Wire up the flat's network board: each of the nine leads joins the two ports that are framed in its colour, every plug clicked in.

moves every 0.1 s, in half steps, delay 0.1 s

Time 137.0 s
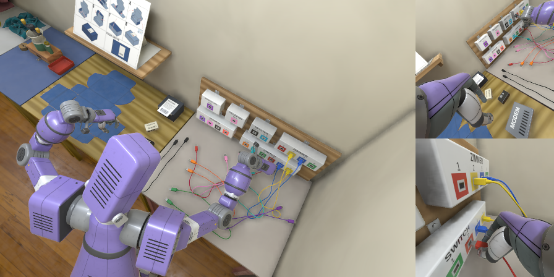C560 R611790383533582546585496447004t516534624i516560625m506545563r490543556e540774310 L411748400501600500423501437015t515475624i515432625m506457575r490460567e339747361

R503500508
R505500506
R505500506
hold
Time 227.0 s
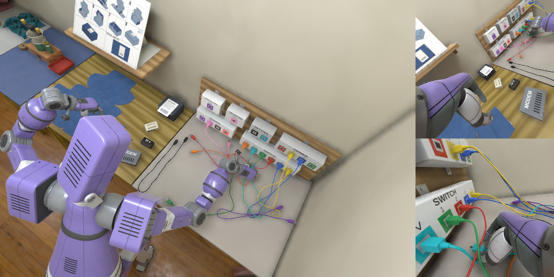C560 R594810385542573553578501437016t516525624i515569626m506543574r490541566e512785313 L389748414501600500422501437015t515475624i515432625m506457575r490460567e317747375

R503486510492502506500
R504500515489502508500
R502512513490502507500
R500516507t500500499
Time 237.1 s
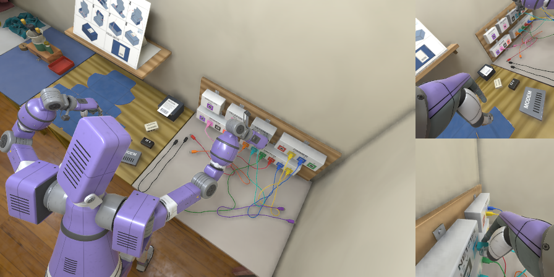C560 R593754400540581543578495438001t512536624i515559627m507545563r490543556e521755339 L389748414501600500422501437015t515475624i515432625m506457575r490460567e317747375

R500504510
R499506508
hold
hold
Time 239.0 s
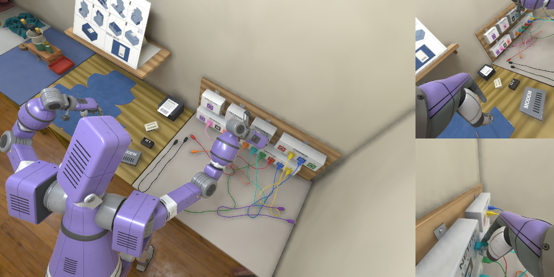C560 R594755400540581543578495438001t513536624i515560627m507545563r490543556e520755339 L389748414501600500422501437015t515475624i515432625m506457575r490460567e317747375

hold
R500504507t511532485
R498504501t509525490i506471487
Rt503509498i502490497
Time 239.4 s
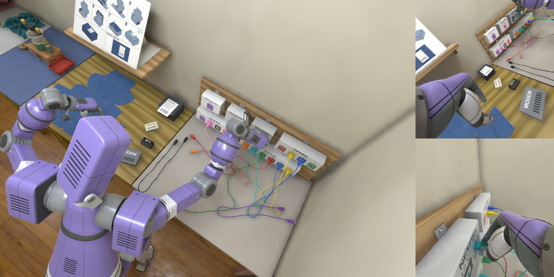C560 R593755400540580544578495438002t514536624i515560627m507545563r490543556e521756338 L389748414501600500422501437015t515475624i515432625m506457575r490460567e317747375

Rt499500500i500501500
Rt499499500i500501500
Rt500498500i500501500
Rt500497499i500501499
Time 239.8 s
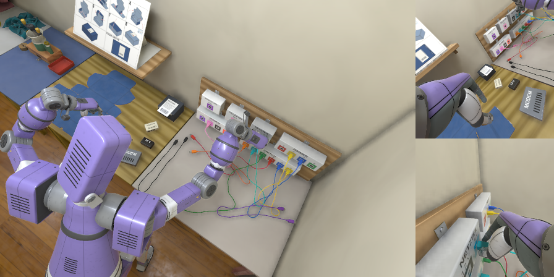C560 R593755401540580544579495438005t513534625i515563627m507545563r490543556e520756338 L389748414501600500423501437015t515475624i515432625m506457575r490460567e317747375

Rt500495500i499504499m500500502r500499502
Rt501491500i499508498m500498504r500499505
Rt502493500i500506498m500499507r500499505
Rt502496500i500502499m500500504r500499506
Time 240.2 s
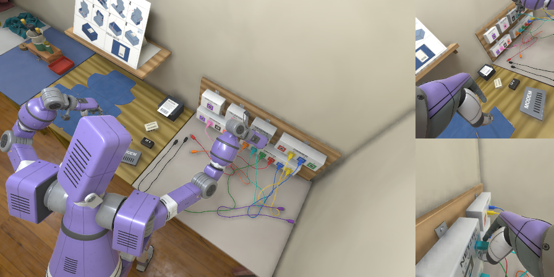C560 R593755401540580544579495438015t514526624i515570625m507543567r490542560e520756338 L389748414501600500422501437015t515475624i515432625m506457575r490460567e317747375

Rm500500502r500499505
Rm499500505r500499504
R499496498i500499500
R493480490m500501503
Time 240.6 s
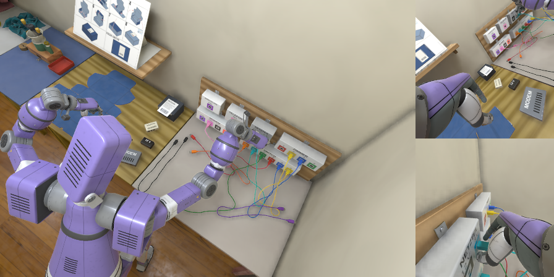C560 R593755401540580544579495438016t515525624i515570625m506543573r490540565e520756338 L389748414501600500422501437015t515475624i515432625m506457575r490460567e317747375

R483460480m500501502
R466442471500494500500e514496485
R453432468500488500500m500500501e516498478
R454446475500476500500
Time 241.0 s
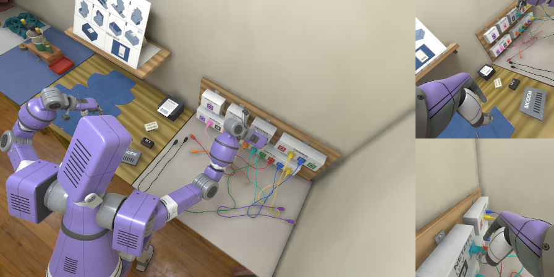C560 R587744395538580546581495442017t515525624i515569625m506544574r490540566e523755335 L389748414501600500422501437015t515475624i515432625m506457575r490460567e317747375

R464468485501466502500
R471484492500462503500
R474488495498460501500
R473492498500460500500
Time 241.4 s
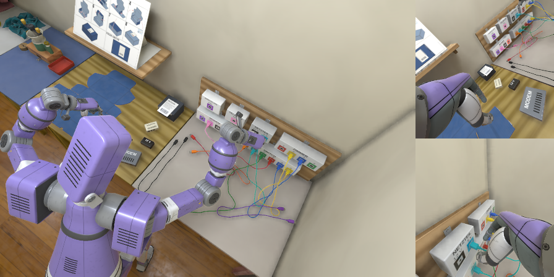C560 R579739393525580554593495464016t515525624i515569625m506543574r490540566e525758330 L389748414501600500422501437015t515475624i515432625m506457575r490460567e317747375

R472494499501460502500
R470496500501460502500
R470500503501460502500
R471504504501462502500
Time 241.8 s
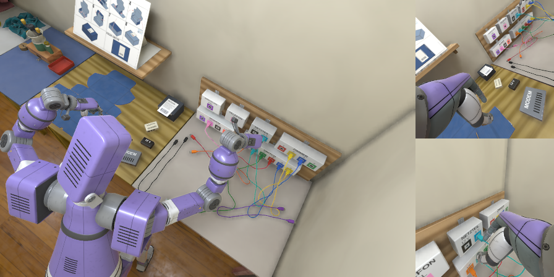C560 R573738394508580559600496492016t515525624i515569625m506543574r490540566e526761325 L389748414501600500422501437015t515475624i515432625m506457575r490460567e317747375

R471506504500462503500
R469510506498460501500
R469512508500460500500e501512482
R469516508501462502500
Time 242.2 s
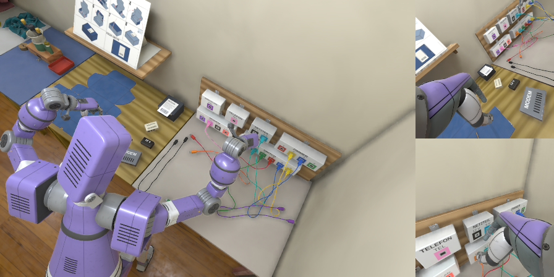C560 R565740395491580559598496520016t515525624i515569625m506543574r490540566e526764322 L389748414501600500422501437015t515475624i515432625m506457575r490460567e317747375

R470516507501464502500
R480510507501476502500
R492504503
hold
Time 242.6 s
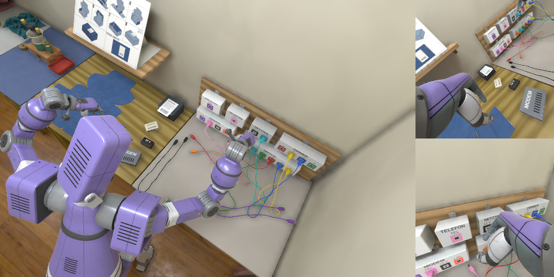C560 R561742396480580557593497537016t515525624i515569625m506543574r490540566e525765320 L389748414501600500422501437015t515475624i515432625m506457575r490460567e317747375

hold
hold
R486510505500484500500
R473518510500468500500
R468526514498460501500
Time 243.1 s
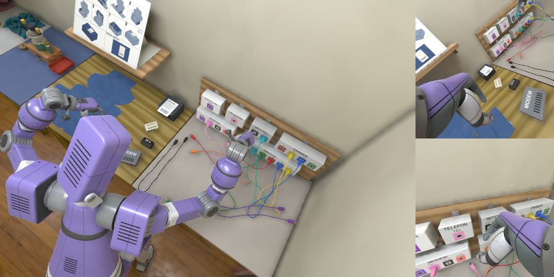C560 R558744397474580554588497547016t515525624i515569625m506543574r490540566e525766320 L389748414501600500422501437015t515475624i515432625m506457575r490460567e317747375

R468526514498462501500
R468528514500462500500
R466530515501460502500
R466532515501460502500
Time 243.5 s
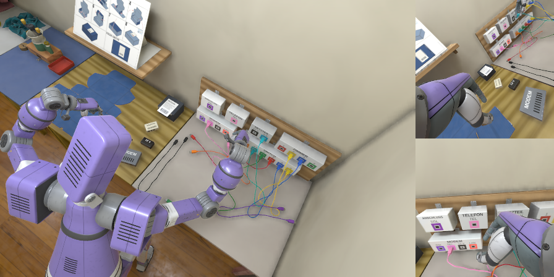C560 R551750400460580545572498569016t515525624i515569625m506543574r490540566e524768320 L389748414501600500422501437015t515475624i515432625m506457575r490460567e317747375

R466534515498460501500
R468538517498462501500
R468538517500462500500
R468540517500460500500
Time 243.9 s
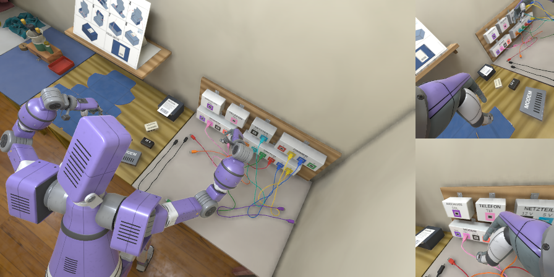C560 R543758402448580531550499587016t515525624i515569625m506543574r490540566e522769322 L389748414501600500422501437015t515475624i515432625m506457575r490460567e317747375

R469540516500460500500
R470544517498460501500
R470546517498462501500
R472546516500462500500
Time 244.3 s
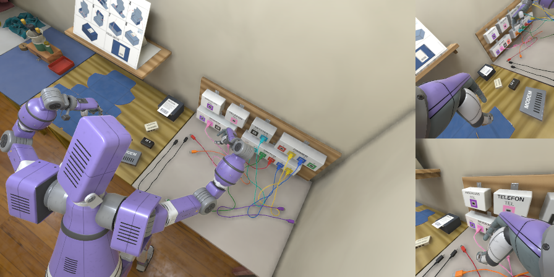C560 R537765405442580516526499596016t515525624i515569625m506543574r490540566e522768324 L389748414501600500422501437015t515475624i515432625m506457575r490460567e317747375

R472546513500462500500
R471552514500460500500
R472556516500464500500
R466574515500472500500
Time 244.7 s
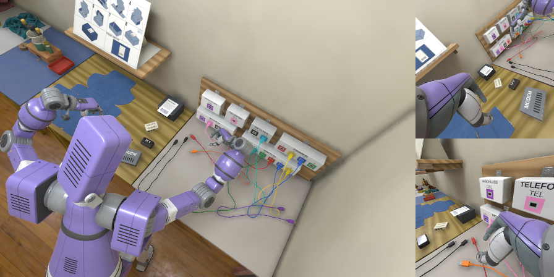C560 R531777408440580498496499600016t515525624i515569625m506543574r490540566e520766331 L389748414501600500422501437015t515475624i515432625m506457575r490460567e317747375

R462590513499480498500
R464594509
R475582506500496500500
R482566503
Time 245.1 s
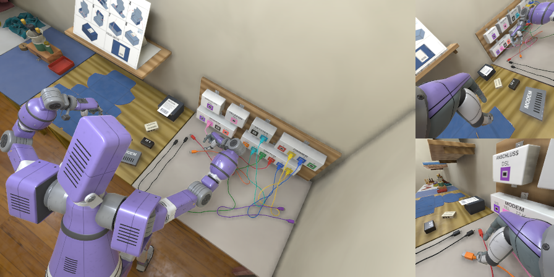C560 R524795409440580492486500599016t515525624i515569625m506543574r490540566e515771332 L389748414501600500422500437015t515475624i515432625m506457575r490460567e317747375

R488550501
R494528499
hold
hold
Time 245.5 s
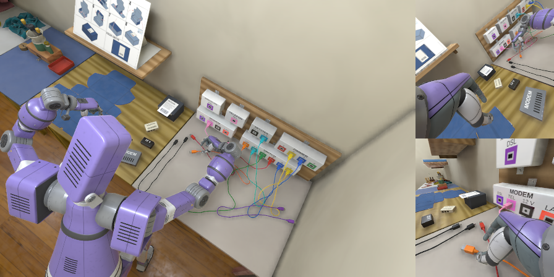C560 R522802409440580492486500599016t515525624i515569625m506543574r490540566e513773332 L389748414501600500422501437015t515475624i515432625m506457575r490460567e317747375

R501500502
hold
R500500500
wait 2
R486504498
R473510498500500503500
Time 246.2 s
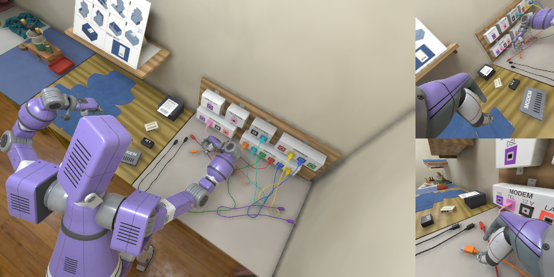C560 R522802410440580492486500599016t515525624i515569625m506543574r490540566e513774331 L389748414501600500422501437015t515475624i515432625m506457575r490460567e317747375

R464520495
R464524495
R468526494
R478524497
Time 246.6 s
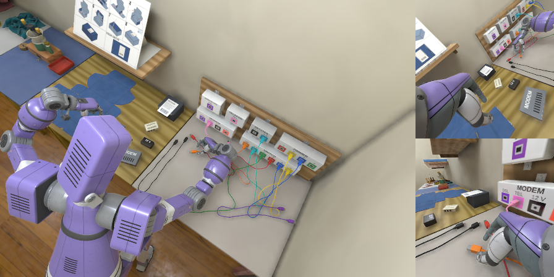C560 R516805409439579491486500599016t515525624i515569625m506543574r490540566e510778329 L389748414501600500422500437015t515475624i515432625m506457575r490460567e317747375

R486520498
R492514499
hold
R498502501
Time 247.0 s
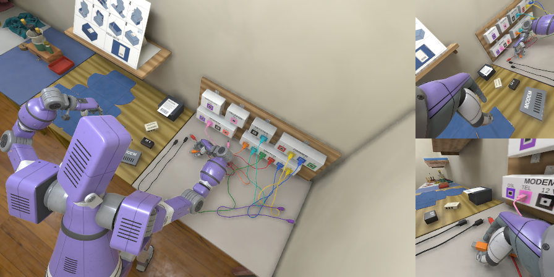C560 R512810408439579491486500599016t515525624i515569625m506543574r490540566e508781327 L389748414501600500422501437015t515475624i515432625m506457575r490460567e317747375

hold
hold
hold
R500504500
R500506500500498500500t500503500i500498500
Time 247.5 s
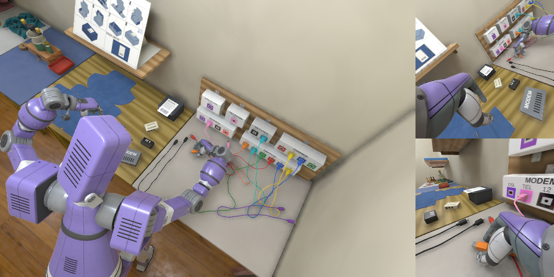C560 R512810408439579491486500599016t515525624i515569625m506543574r490540566e508781327 L389748414501600500422501437015t515475624i515432625m506457575r490460567e317747375

R500506500t500505500i500496500
hold
Rt499505500i500496500
Rt499505500i500496500
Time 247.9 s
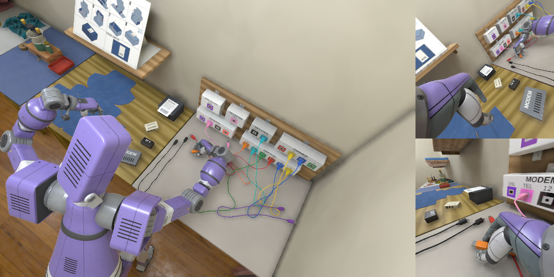C560 R512811408439579491485500599011t516528625i515566625m506543574r490540566e508781328 L389748414501600500422501437015t515475624i515432625m506457575r490460567e317747375

Rt499505500i500496500
Rt499505499i501496500
Rt499506499i501496500
Ri500498500
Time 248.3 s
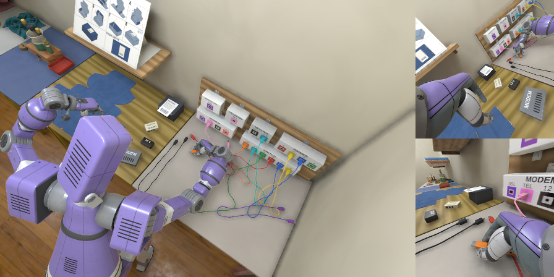C560 R512811408439579491485500599005t517533625i516562626m506543574r490540566e508781328 L389748414501600500422501437015t515475624i515432625m506457575r490460567e317747375

Rt499505499i500495499m500500499
Rt499510496i501490496m500500497r500500497
Rt500515494i502485494
Rm500500497r500500497
Rt500510497i502491497m500500497r500500497
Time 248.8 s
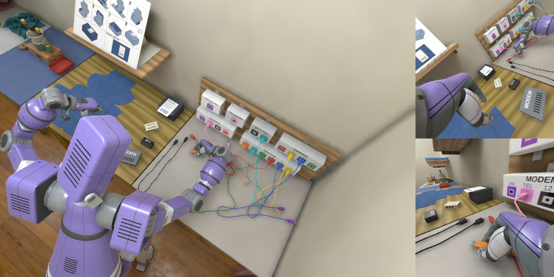C560 R512811408439579491485500599003t516534624i516560625m507544571r490540563e508781328 L389748414501600500422501437015t515475624i515432625m506457575r490460567e317747375

Rt500506499i501495499m500500497
Rm500500497r500500497
Rm500500497r500501497
Rt500508498i501492498m500500497
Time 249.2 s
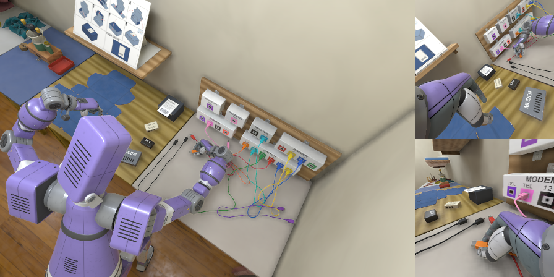C560 R512811408439579491485500599003t516534624i516561625m507544567r490541559e508781328 L389748414501600500422501437015t515475624i515432625m506457575r490460567e317747375

Rt500509497i501490497m500500497r500501498
R500496500t500511496i502488496m500500497r500501498
R500488500t500512496i502487496m500501498
R500474500t500511497i501489496m500501498r500501499
R500462500t500506499i500494498r500501499
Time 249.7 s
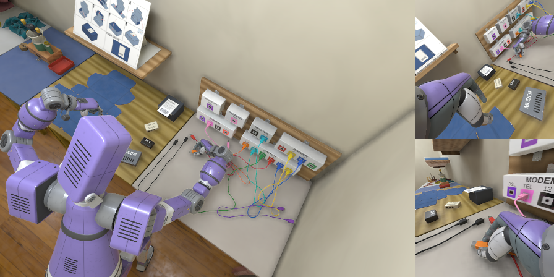C560 R512810408439579491485500599003t516534624i516560625m507544564r490542556e508781327 L389748414501600500422500437015t515475624i515432625m506457575r490460567e317747375

R500454500i501494498r500501500
R500452500m500500501r500500501
R500470500
R501488502
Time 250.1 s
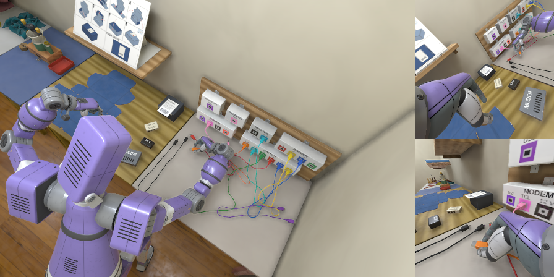C560 R512801408439579491485500599004t516534625i516561625m507545563r490543556e510780328 L389748414501600500422501437015t515475624i515432625m506457575r490460567e317747375

hold
hold
R499494498496502501500t501508497i501492497
R499488498490506500500t502511496i502489496
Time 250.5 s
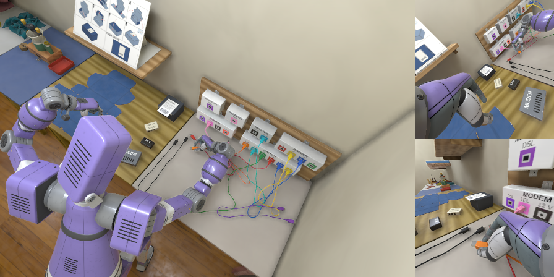C560 R512800408439579491485500599004t516534625i516561625m507545564r490543557e510779328 L389748414501600500422501437015t515475624i515432625m506457575r490460567e317747375

R502490499482514496500t502512496r500500499
R502500499477520492500m500500499
R502508499474524492500
R504512499474526492500
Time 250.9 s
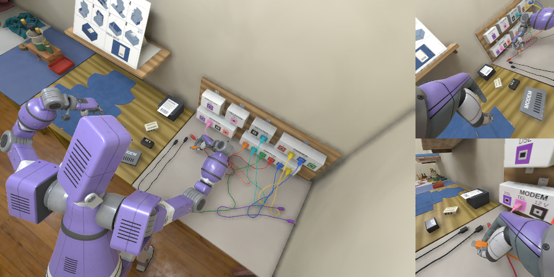C560 R512798408441579487496514599003t517534624i516560625m507545563r490543556e511779328 L389748414501600500422500437015t515475624i515432625m506457575r490460567e317747375

R506514501473526490500
R506512501476528491500
R507512500477530490500
R510512500480532490500
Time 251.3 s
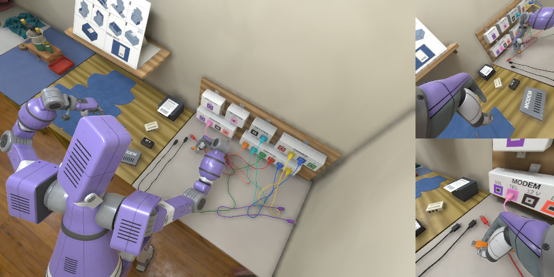C560 R513801408442580484514529595003t517534624i516560625m507545563r490543556e511778328 L389748414501600500422500437015t515475624i515432625m506457575r490460567e317747375

R511512502480534490500
R511510504483534490500
R512510503484534489500e489506506
R512508503486534488500
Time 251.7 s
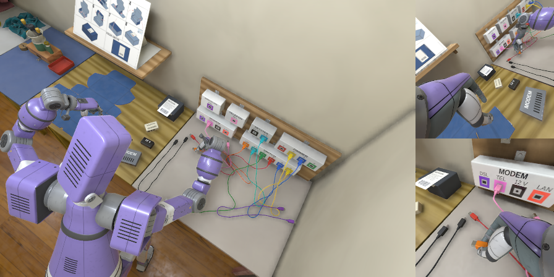C560 R516804408445582486541541582003t517534624i516560625m507545563r490543556e510779328 L389748414501600500422500437015t515475624i515432625m506457575r490460567e317747375

R515508504489536488500
R516506505490536487500
R518504504492536489500
R516502505493538488500
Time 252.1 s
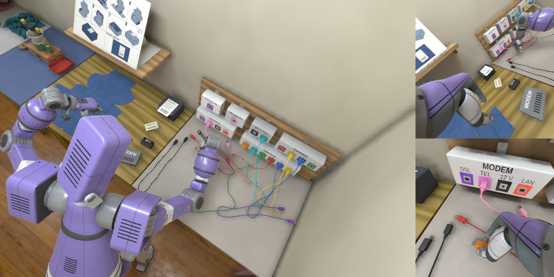C560 R519805409449586494564542564003t517534624i516560625m507545563r490543556e508780329 L389748414501600500422500437015t515475624i515432625m506457575r490460567e317747375

R516500505496538488500
R518500504498536487500
R520498503498538487500
R520496503500536487500
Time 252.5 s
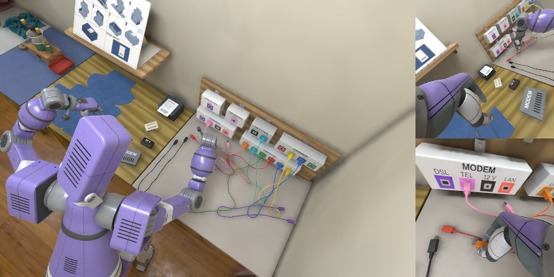C560 R524805411457590504582538543003t517534624i516560625m507545563r490543556e507781330 L389748414501600500422500437015t515475624i515432625m506457575r490460567e317747375

R519494506503536488500
R521494504505538486500
R521492504505536486500
R521490504506536485500
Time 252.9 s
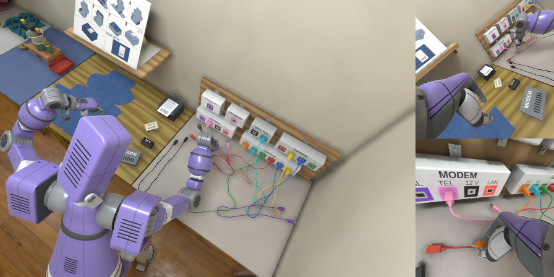C560 R528804412468593517594529520003t517534624i516560625m507545563r490543556e505782331 L389748414501600500422500437015t515475624i515432625m506457575r490460567e317747375

R521486504509536486500
R521486504509536486500
R521486504510534487500
R521484504512534486500
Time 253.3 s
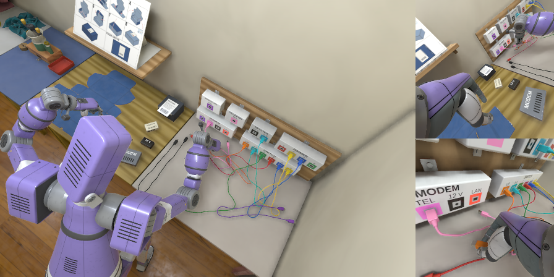C560 R533801413483594529598519497003t517534624i516560625m507545563r490543556e502782333 L389748414501600500422500437015t515475624i515432625m506457575r490460567e317747375

R521482504514534485500
R521480504515534484500
R522478506516532485500
R522478506518532484500e496496508
